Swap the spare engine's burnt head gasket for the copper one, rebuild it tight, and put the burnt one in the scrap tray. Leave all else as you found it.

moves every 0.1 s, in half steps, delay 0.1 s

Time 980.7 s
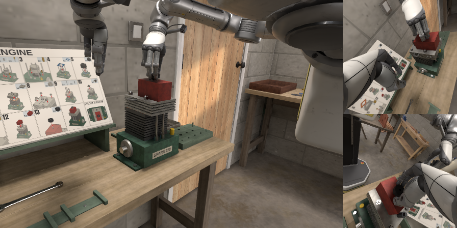C517 R489522443499600500479500402037t514524634i525576636m507577635r489544571e578477478 L454515400501600500519500402011t515469634i517430636m507453580r489456571e447461287

R504498502500496500500t501503500i500494500m500495500
R503498500500502500500t501503500i500494500m499500500
R503500500501526499500t500502500i500498499m500498499
R503500503501568499500t500508498i499496498m500495498r500500498
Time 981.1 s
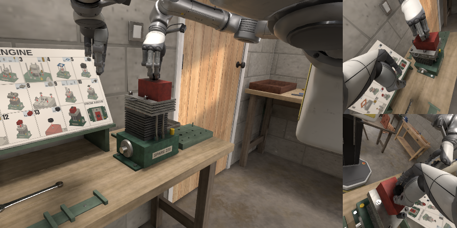C517 R490522443500600500480500402030t515526634i526571636m507574636r489544571e578477478 L455515400500600500520500402011t515469634i517430636m507453580r489456571e447461286

R503498503500598500500t501513497i499494498m500494498r500500497e577474529
R506498503500606503500t501513497i499492498m499493498r500500497
R504498502500602503500t501511497r500500497
R503498500500600503500t500510498i498491498r500500497
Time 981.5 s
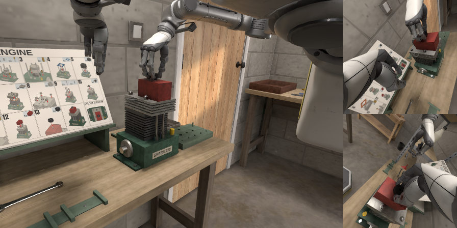C517 R489522443501600501427502431028t515529634i527572636m507574635r489544568e591471482 L455515400500600500519500402011t515469634i517430636m507453580r489456571e447461286

R503498500500598503500t500510498r500500497e521516508
R506498500500602503500t500511498r500501497
R504498502500610503500t500511497r500501497
R504498502501614501500t500510497r500501497
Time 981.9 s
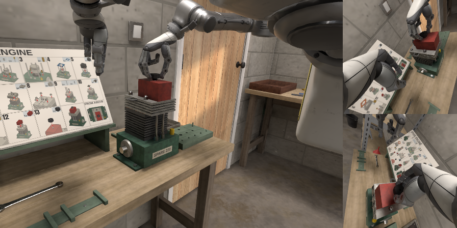C517 R489522443501600500400501497027t515529634i526572636m506574635r489544564e595471484 L455515400501600500520500402011t515469634i517430636m507453580r489456571e447461287

R504498502501614501500t500510497
R504498502503612500500t500510497r500501498e408482461
R504498502501608499500t500508498i498492498m500494498e408470455
R506498500503568497500t500504499i499497499m500498499r500500501
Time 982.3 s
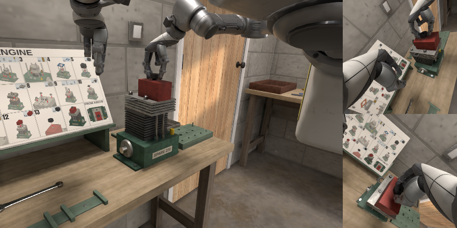C517 R489522443499600498430501571027t515529634i526572636m506573635r489545561e581472479 L455515400501600500520500402011t515469634i517430636m507453580r489456571e447461287

R506498500503516497500t500501500i500501500m500501500
R507498502501458499500t500500501i500501500m500501500
R507498502500414500500t500499500i500501500m500501500
R506498500500392500500i500501500m500502500e587510539
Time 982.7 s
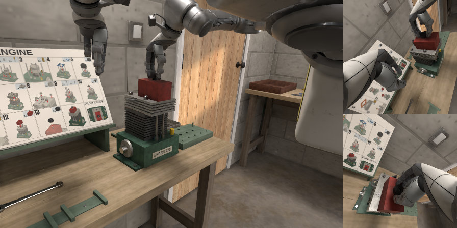C517 R489522443500600500444500583030t515527634i527573636m506574635r489545562e577469476 L455515400501600500519500402011t515469634i517430636m507453580r489456571e447461287

R503498500500386503500t500498499i500502500m500503500
R503498497499384501500t499495500i500505499m500505500r500499502
R503496500499384501500i499506499r500499505
R501494501497390503500i499503500r500499506
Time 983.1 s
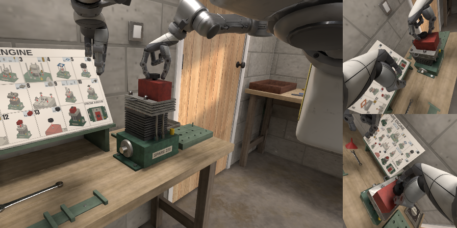C517 R490523443502600501402502518037t514525634i527577636m506578635r489545562e592470483 L455515400500600500520500402011t515469634i517430636m507453580r489456571e447461286

R500494503497398506500m501500500r500499506
R499494501498400504500
R499494499497398503500i500499500r500500502
R500494497496394501500r500500501
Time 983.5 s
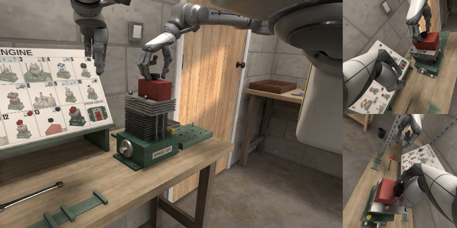C517 R490523444501600501416502445042t514522634i526580636m507580635r489543570e594469483 L455515400500600500520500402011t515469634i517430636m507453580r489456571e447461286

R500496497499390501500r500500501
R500496497499410501500t500502500i500496500m500497500e419520467
Rt501504500i500494500m500495500
Ri500494500m500495500
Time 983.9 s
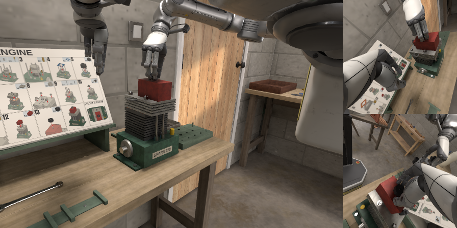C517 R490523444500600500474500403040t514522634i526579636m507579635r489543571e580476478 L455515400500600500519500402011t515469634i517430636m507453580r489456571e447461287

R504498499500496500500t501504501i500494500m500495500
Ri500494500m500495500
R503500500500500500500t500499500i500493500m500500499
R501498501500526500500t500504499i500497499m500498499
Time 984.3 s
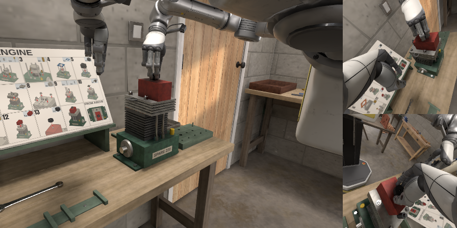C517 R490522443500600500480500402030t514526635i526571636m507574636r489543571e577475477 L455515400500600500519500402011t515469634i517430636m507453580r489456571e447461286

R503500503501568501500t501510498i499496499m500496499r500500498
R504498504501598501500t502516496i498494497m500493498r500500497
R506498503500606503500t501515496i498491497r500500497e570456522
R504498502500604503500t501513497m499491497r500500497
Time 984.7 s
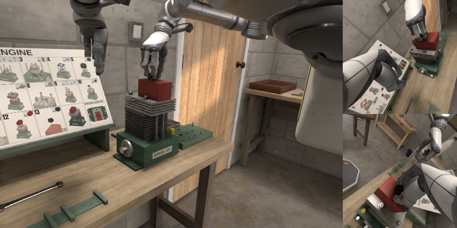C517 R490522443501600501434501425028t515529634i526572636m507574635r489543569e591470482 L455515400500600500519500402011t515469634i517430636m507453580r489456571e447461286

R503498500500600503500t501512497r500500497e538476508
R503498500500598503500t501512497r500500497e518518508
R504498502500602503500t501512497r500501497
R504498502500608503500t501512497r500501497
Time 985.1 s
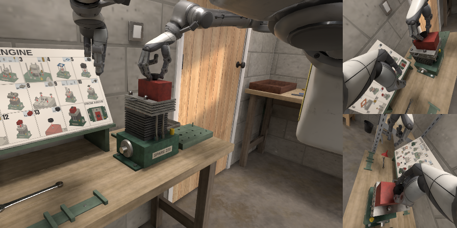C517 R489522443502600500402502479027t515529634i527572636m506573635r489543565e596468483 L455515400501600500520500402011t515469634i517430636m507453580r489456571e447461286

R504498502501612501500t501512497r500501497
R504498502501614501500t501512497
R504498502501614501500t500512497r500501498e408486461
R504498502503606500500t500510498i498492498m500494498e406474454
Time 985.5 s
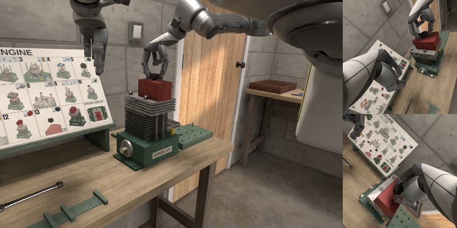C517 R489523443500600499417501556027t515529634i527572636m506573635r489545562e586471481 L455515400501600500520500402011t515469634i517430636m507453580r489456571e447461287

R506496500503566497500t500504499i499497499m500498499r500500501
R507496502501516499500t500501500i500501500m500501500
R507498502501460499500t500499500i500501500m500501500
R507498502500414500500i500501500m500501500e571504534
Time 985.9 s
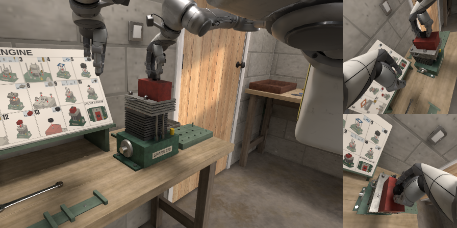C517 R489522443500600499453500588029t515528634i527572636m506574635r489545562e574467475 L454515400501600500519500402011t515469634i517430636m507453580r489456571e447461287

R506498500500390500500i500501500m500501500
R504498499500384503500t500498500i500502500m500503500
R501496499499384501500t499495500i499506499m500505500r500499502
R501496499497386503500r500499505e552488514
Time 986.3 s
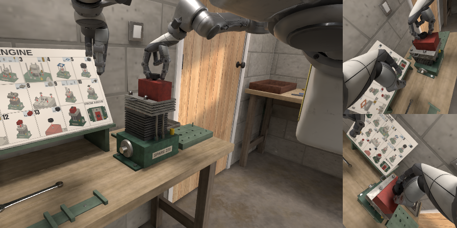C517 R490523444501600501407501537033t515527634i527577636m506576635r489545562e589468482 L455515400500600500519500402011t515469634i517430636m507453580r489456571e447461287

R501494499497392503500r500499506
R501494501498398504500i499500500r500499506
R499494501497398503500e476538498
R499494499497394503500r500500502
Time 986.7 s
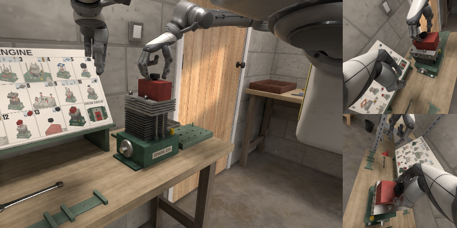C517 R490523444502600502408502461042t514522634i526581635m506580635r489543569e595465483 L455515400500600500520500402011t515469634i517430636m507453580r489456571e447461286

R500496497496390501500i500499500
R500496497497388503500r500500501
R500496494497412503500
R499496496499454501500
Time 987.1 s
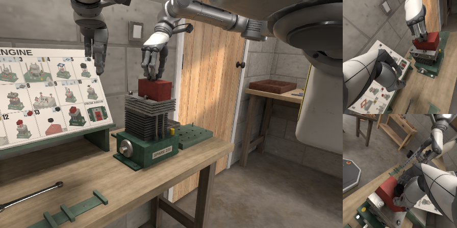C517 R490523444500600501462501407041t514522634i525580635m506580635r489543571e583476480 L455515400500600500519500402011t515469634i517430636m507453580r489456571e447461287

R501496499
R503496500500498500500
hold
hold
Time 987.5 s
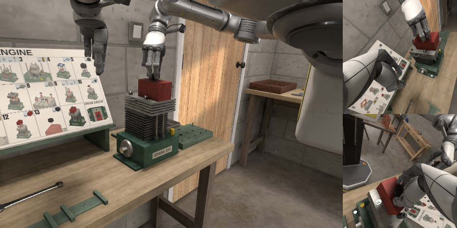C517 R490522443500600500481500402041t514522634i525580635m506580635r489543571e577477477 L455515400500600500519500402011t515469634i517430636m507453580r489456571e447461286

R503500500
Rt500502500i500499500m501498500
R503498500500504500500t501505500i500496500m501495500
R503498500500506500500m500495500
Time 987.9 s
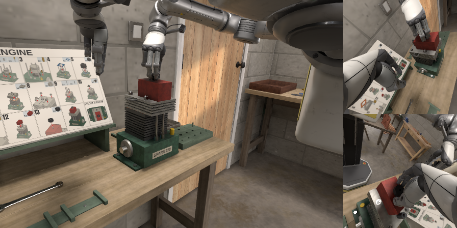C517 R490522443500600500481500402041t514522634i525579635m507579635r489543571e577477477 L455515400501600500520500402011t515469634i517430636m507453580r489456571e447461286

R503498500500502500500t501504500i500496500m500495500
R503498500500496500500t501504500i500496500m500495500
R503498500500500500500t500499500i500496500m500500499
R504498499500512500500i500496500m500501499
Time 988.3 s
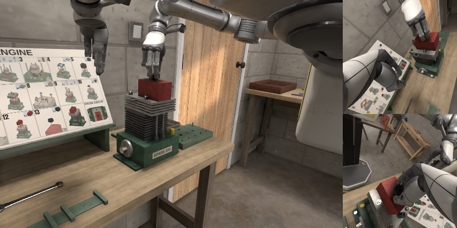C517 R489522443500600500480500402031t515527634i525574635m507574636r489543571e577477477 L455515400500600500520500402011t515469634i517430636m507453580r489456571e447461286

R503500500501550501500t500505499i500499500m500497499r500500499
R504500502501588501500t501511498i499497499m500494499r500500497e571474529
R507498502500604500500t501510498
R506498500500606503500t501510498i499495499m499494499r500500497
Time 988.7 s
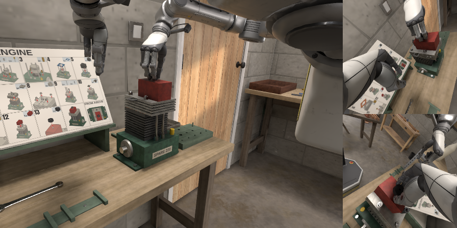C517 R489523444501600501449501414030t515527634i526573635m507573635r489543570e585474481 L455515400501600500519500402011t515469634i517430636m507453580r489456571e447461286

R504498499500602503500t500510498i499493499m499492498r500500497
R506498497498598504500t500512497i499493498r500500497e527506508
R504498499500600503500t500512497i499492498m500492497r500500497e505534506
R504498499500606503500t500512497r500501497
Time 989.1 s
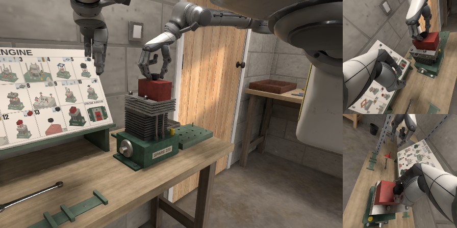C517 R489523443501600500404501472028t515529634i525574635m506573635r489543566e596469484 L455515400501600500520500402011t515469634i517430636m507453580r489456571e447461286

R503498497500612503500t500512497r500501497
R503496497501612501500t500512497r500501497
R501496499503612500500t500512497r500501498e413484466
R503496500501614499500t500512497m500492497e402472455
